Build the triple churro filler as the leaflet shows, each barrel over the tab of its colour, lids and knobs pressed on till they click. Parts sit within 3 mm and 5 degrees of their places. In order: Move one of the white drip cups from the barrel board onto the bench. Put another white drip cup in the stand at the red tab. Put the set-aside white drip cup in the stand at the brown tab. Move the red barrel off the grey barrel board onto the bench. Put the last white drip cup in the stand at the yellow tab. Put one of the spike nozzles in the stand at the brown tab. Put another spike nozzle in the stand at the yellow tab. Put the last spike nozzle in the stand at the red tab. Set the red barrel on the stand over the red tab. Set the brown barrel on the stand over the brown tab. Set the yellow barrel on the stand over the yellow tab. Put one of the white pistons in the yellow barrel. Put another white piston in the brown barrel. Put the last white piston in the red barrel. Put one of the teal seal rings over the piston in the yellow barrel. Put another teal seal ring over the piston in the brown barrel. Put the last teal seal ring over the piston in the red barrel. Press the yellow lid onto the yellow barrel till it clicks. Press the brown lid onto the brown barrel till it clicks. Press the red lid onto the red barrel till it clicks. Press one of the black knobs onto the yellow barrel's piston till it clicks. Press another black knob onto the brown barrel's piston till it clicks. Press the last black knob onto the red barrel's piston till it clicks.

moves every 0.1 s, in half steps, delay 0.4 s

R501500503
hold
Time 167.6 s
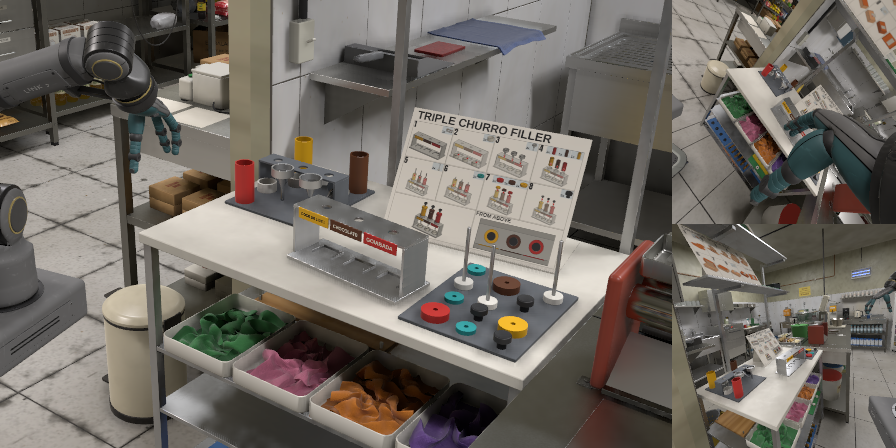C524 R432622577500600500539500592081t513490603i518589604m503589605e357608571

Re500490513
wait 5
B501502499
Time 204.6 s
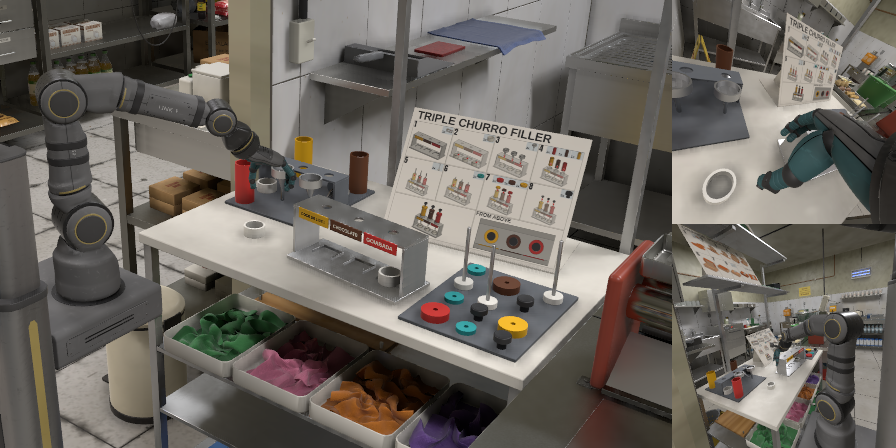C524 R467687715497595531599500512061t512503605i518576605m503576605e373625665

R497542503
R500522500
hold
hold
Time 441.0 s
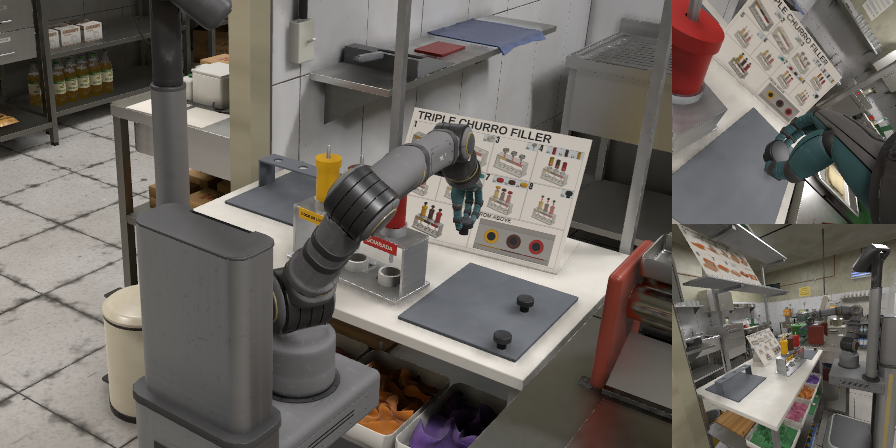C524 R564672640500600500557500582027t513520604i520559605m506559605e512625550

R399428587500492500500
R397434591502492501500
R395440592502492501500
R392444593502492501500
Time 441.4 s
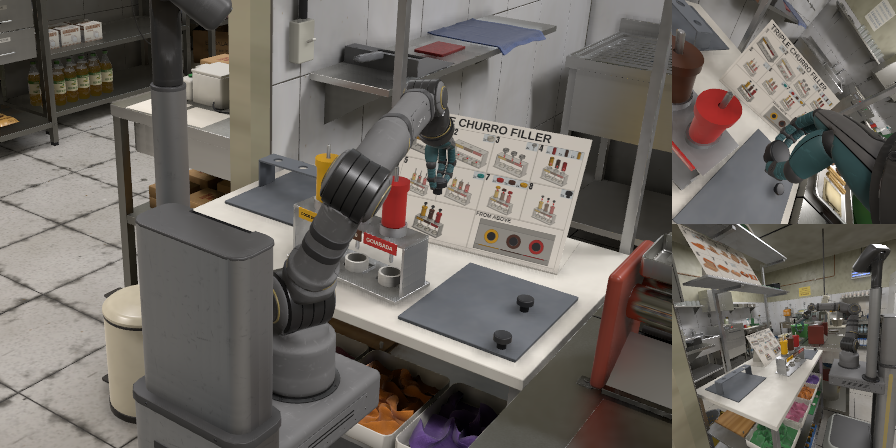C524 R550654652500600500554500584027t512520604i520559605m506559605e510622557

R390450594
R390454594500494500500t502510498
R389460596500492500500
R391470597500492500500
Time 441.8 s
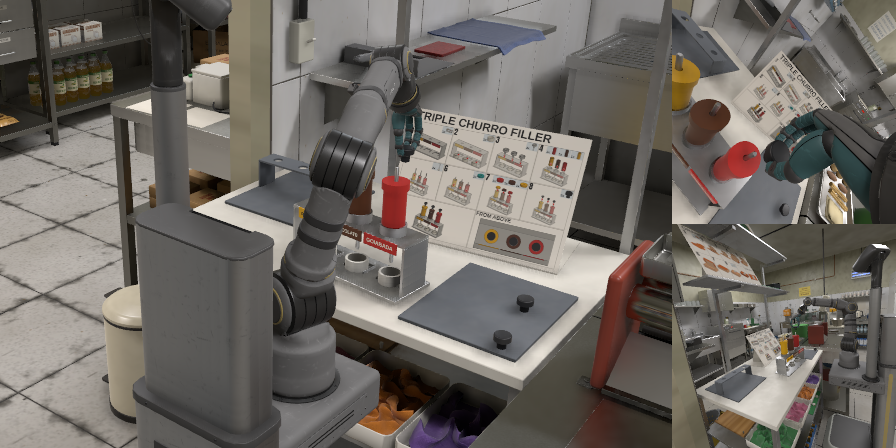C524 R534644665500600500551500586027t512520604i520559605m506559605e504617568

R397496591500492500500
R410524580502492501500e438516567
R434546559
R457554538502494501500
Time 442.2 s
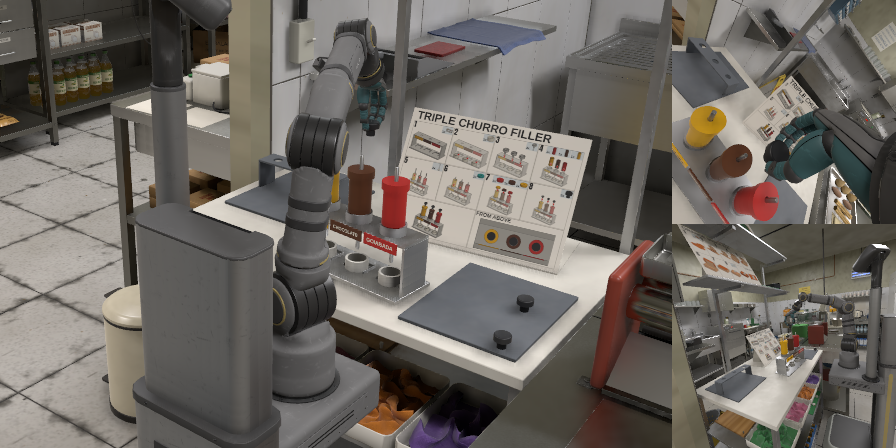C524 R518636679500600500548500588027t513519604i520559605m506559605e494615583

R478552520
R490544509
R497532503
R500522500
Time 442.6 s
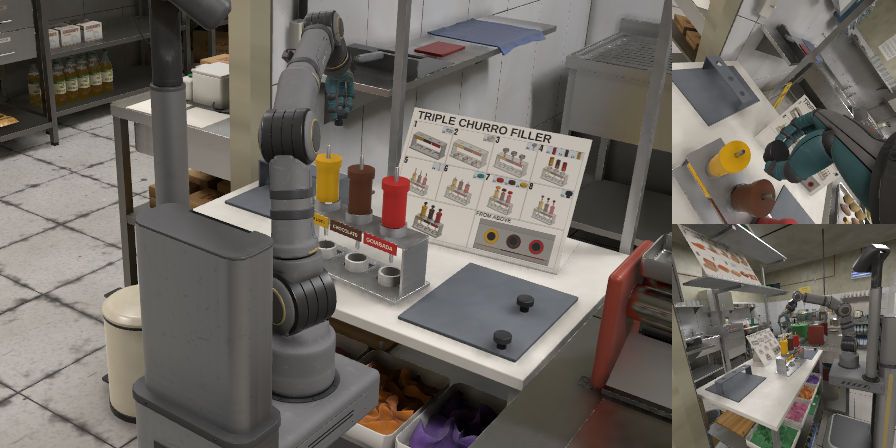C524 R503638692500600500544500590027t513519604i520559605m506559605e483617595

hold
hold
hold
hold
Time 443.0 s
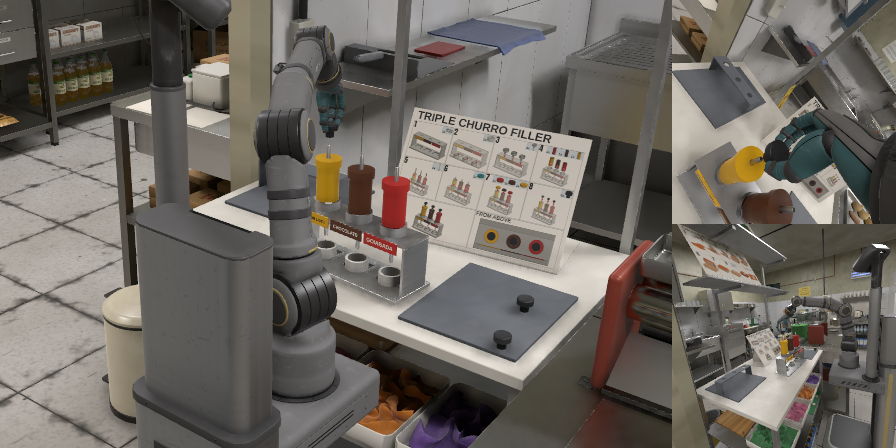C524 R500645695500600500543500590027t513519604i520559605m506559605e482617594

hold
hold
hold
hold
hold
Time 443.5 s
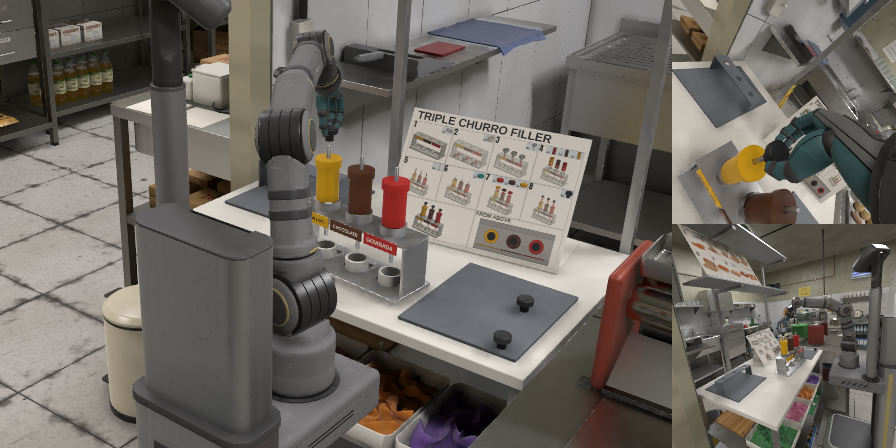C524 R500646695500600500543500590027t513519604i520559605m506559605e483617594

R502508501
R499516502
R499522502
R500522500
hold
R503508499
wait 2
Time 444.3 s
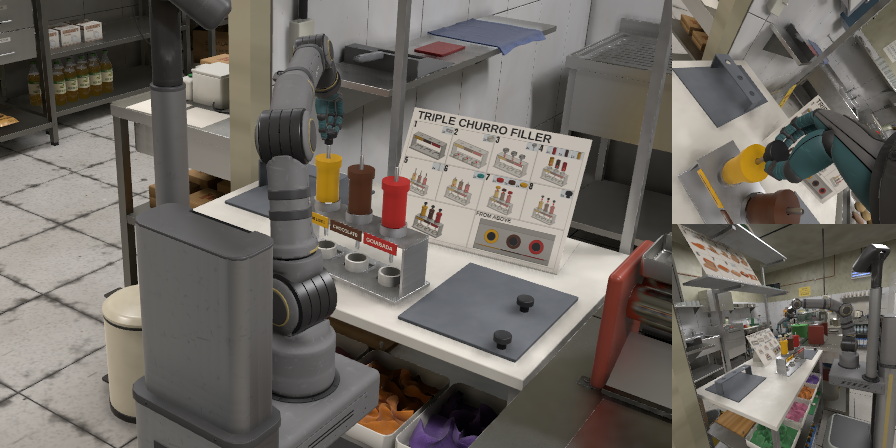C524 R499649695500600500543500590027t513519604i520559605m506559605e483617593

hold
R503506499t501517495i499492498m499491497
R503512499t502526491i499488497m499486495
R502518501t502527491i499487497
R502518501m500486495
R502514501
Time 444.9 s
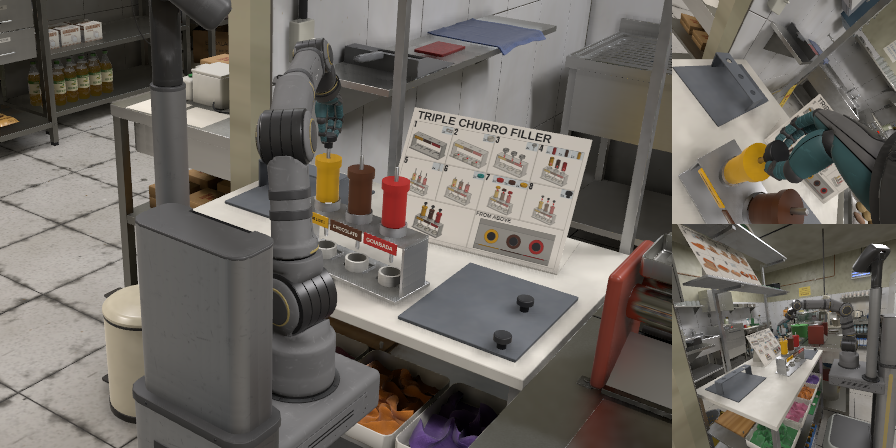C524 R499650695500600500543500590027t513519604i520559605m506559605e483617593

Rt502527490
hold
hold
R502506501t501520494i498490498m500489497
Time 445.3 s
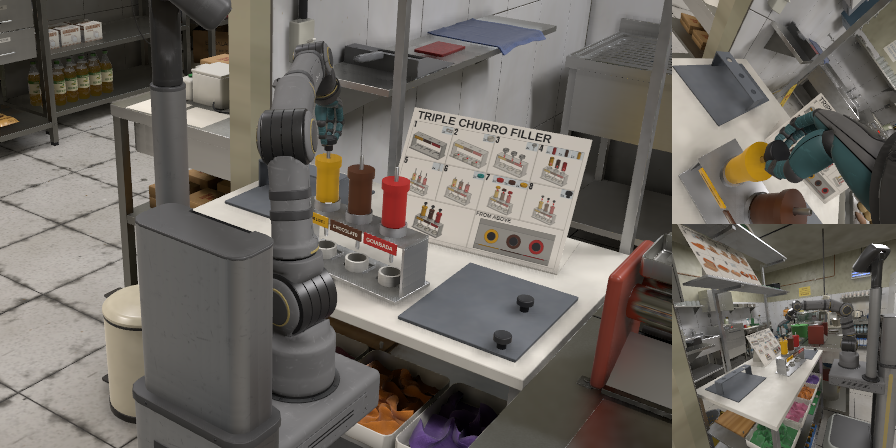C524 R499652695500600501543500590025t513521604i520558605m505559605e483617593

R502500501t500507498i499497499m500496499
Rt500499500i500501500m500501500
Rt500499500m500501500
R503500499t500499500i500502500m500502500
R503498499t500498500i500502500m500502500
R504484499t500494500i500506500m500506500
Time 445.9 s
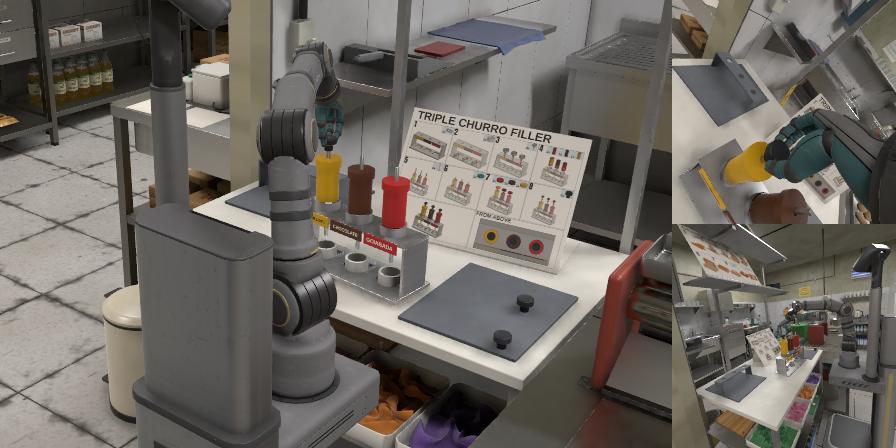C524 R499652695500600501543499590026t513520604i520558605m505559605e483617592

R507466498t500492500i500507500m500508500
R520450490500502500500t500494500m500505500
R540444478500506500500t500497500
R573460462500508500500
R602484445500512500500
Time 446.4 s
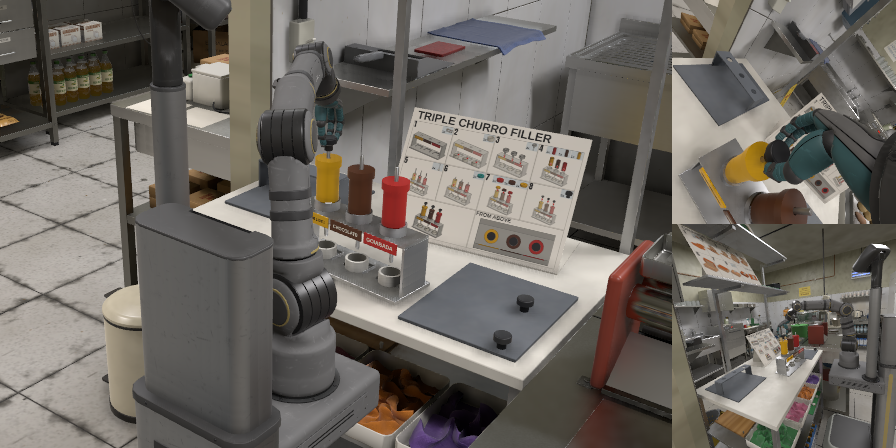C524 R499651695500600500543500590034t513516604i521562605m505563605e483617593

R621506435500512500500
R630518428500514500500
R634522427500514500500
R635524425500514500500
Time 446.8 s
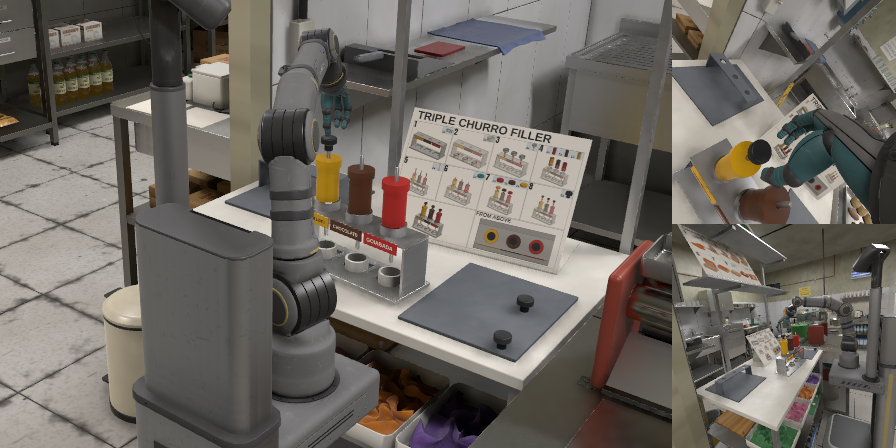C524 R504644693500600500545500589045t513511604i521567605m505568605e484617592

R634524427500512500500e544502454
R634524427498512499500e537504462
R634526427498512499500
R634528427498514499500
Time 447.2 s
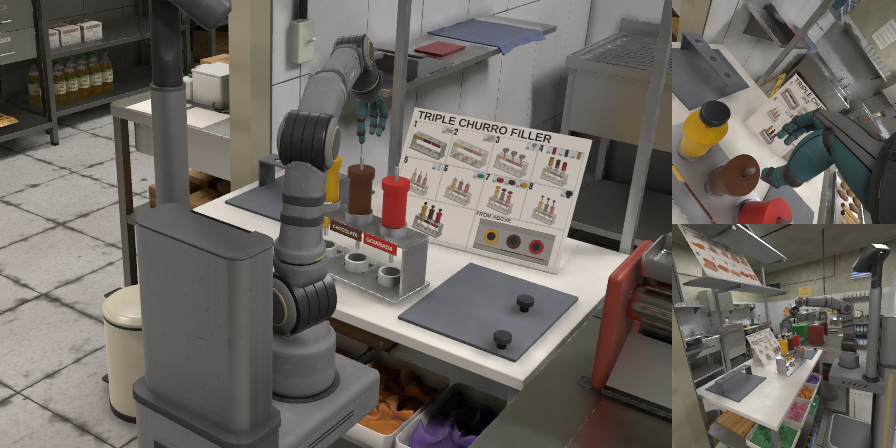C524 R522646683500600501551500586045t513511604i521568605m505568605e493615584

R633532426500514500500
R632536428500514500500e517502495
R630542428500514500500e527504497
R627550431500514500500e541510491
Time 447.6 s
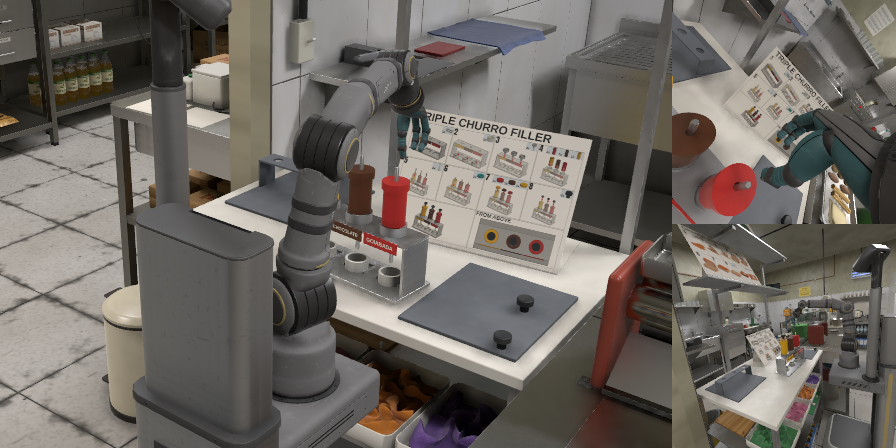C524 R543649672500600500556500583045t513511604i521568605m505568605e499616578

R624562434500514500500
R618572436500514500500
R613586439498514499500
R605598444498514499500
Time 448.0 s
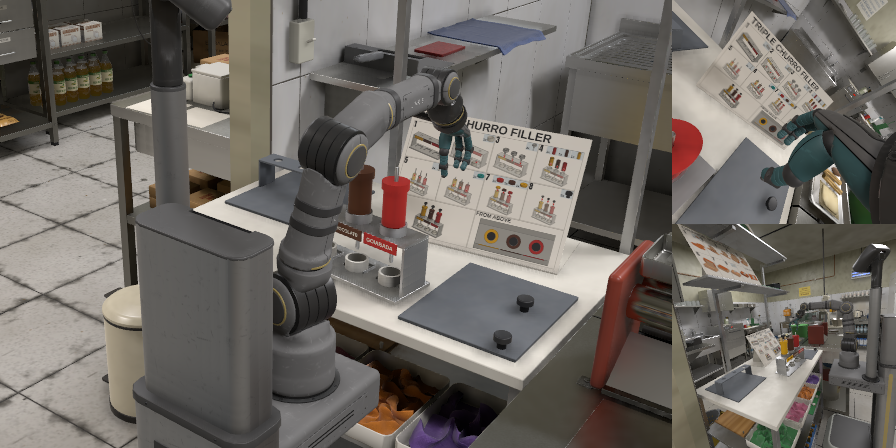C524 R562654661500600500562500579045t513511604i521568605m505568605e502616576

R594610451498514499500
R581622457501514498500
R566632464501514498500
R551638471501512498500
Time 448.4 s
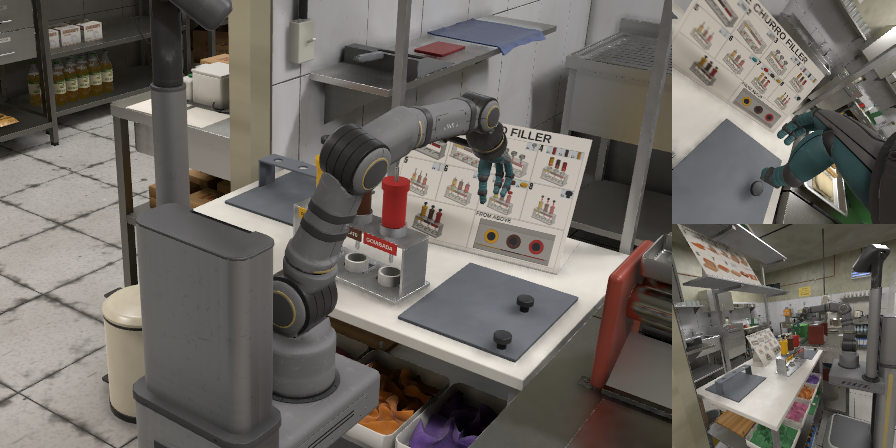C524 R581664651499600500567500574045t513511604i521568605m505568605e511619574

R535634481501510498500
R524622487500508500500
R513596494500506500500
R505570498
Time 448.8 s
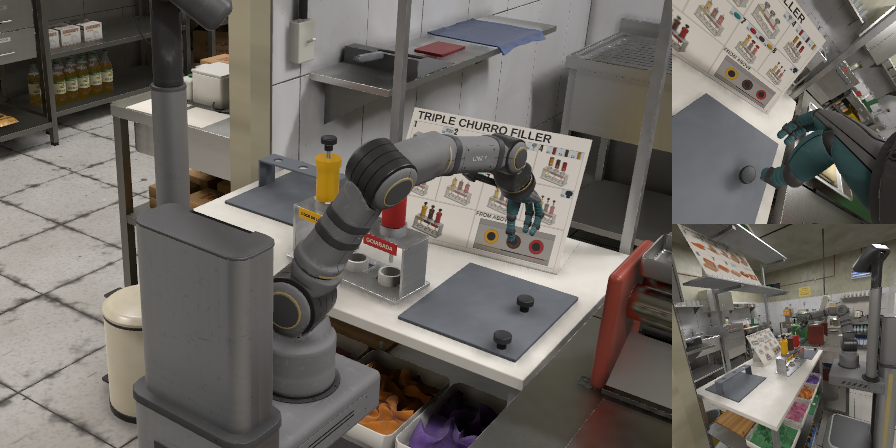C524 R594682644499600500573500569045t513511604i521568605m505568605e521623571

hold
R500520500
hold
hold
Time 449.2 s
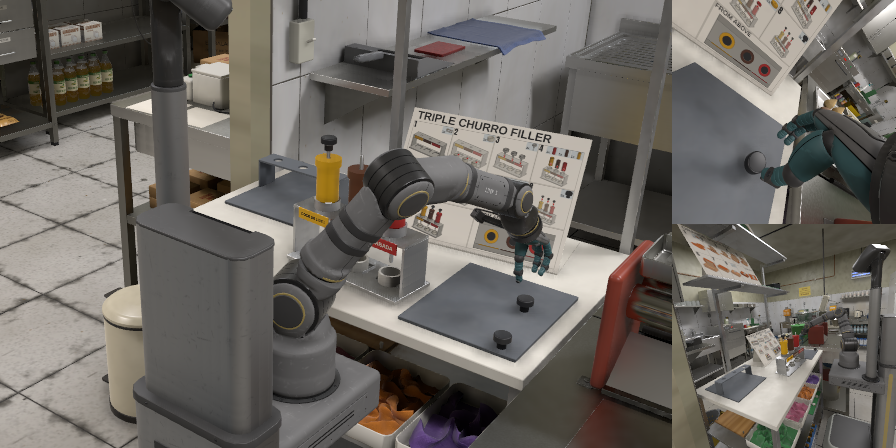C524 R599699642499600500576500566045t513511604i521568605m505568605e527627572

hold
hold
hold
R500516500
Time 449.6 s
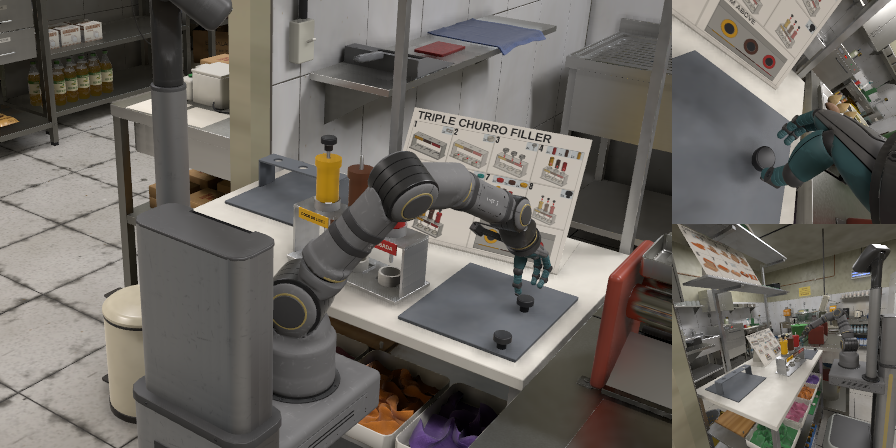C524 R599706641499600500576500565045t513511604i521568605m505568605e529628573

R498532499
R498542499
R499542502
R500530500
hold
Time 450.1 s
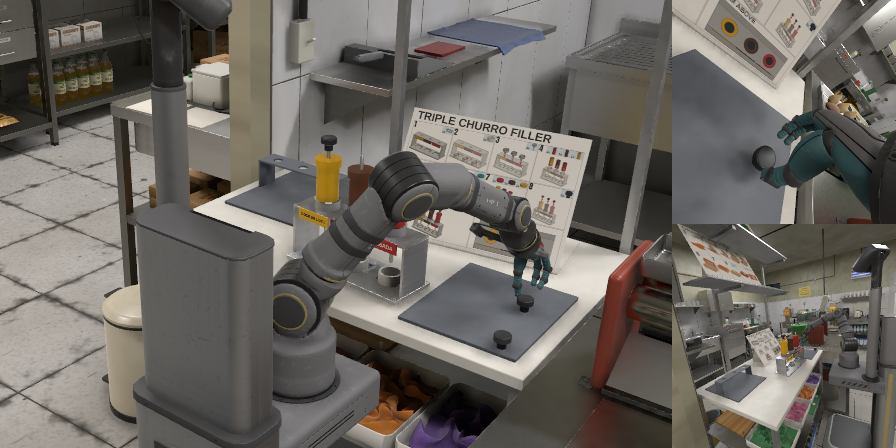C524 R599707641500600500576500565045t513511604i521568605m505568605e529628573

hold
R500502500t500504500i499497500m500497500
Rt500509500i499492500m500492500
Rt500512500i500488500m500488500
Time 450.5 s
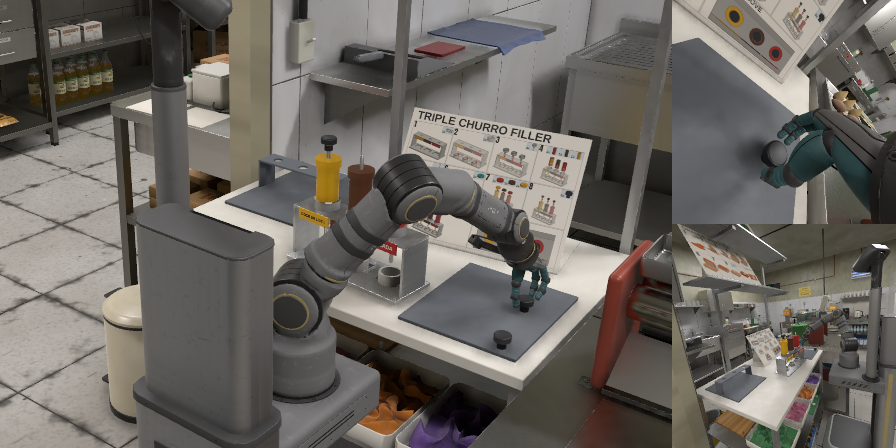C524 R599713641499600500576500565045t513511604i521568605m505568605e530630574

Rt500511500i500488500m500488500
Rt500501500i500501500m500500499
Rt501505499i499500499m500501499
Rt501510497i499498498m500499498
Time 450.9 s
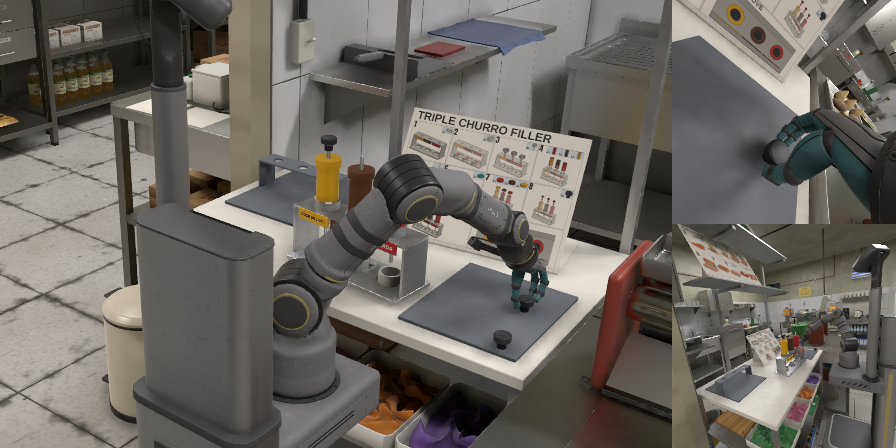C524 R599713641499600500576500565034t513516604i520562605m505563605e531630574

Rt501509498m500497499
Rt501509498i499493499m500494499
hold
hold
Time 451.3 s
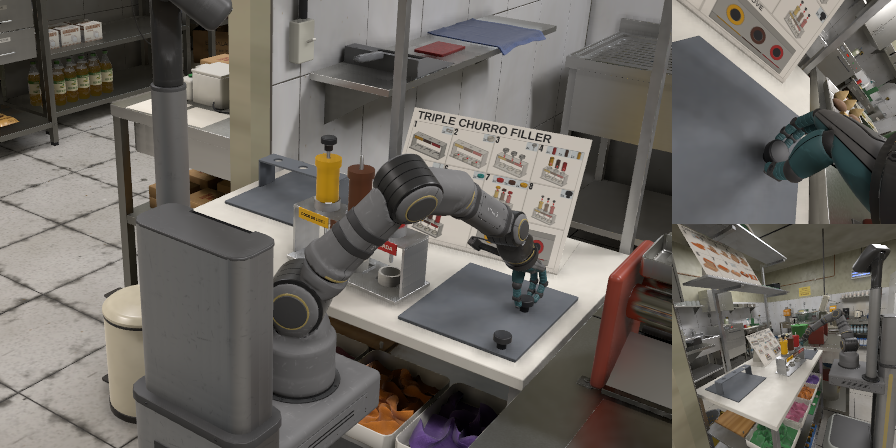C524 R599713641499600500576500565029t513519604i520560605m505560605e531630574

hold
hold
hold
hold
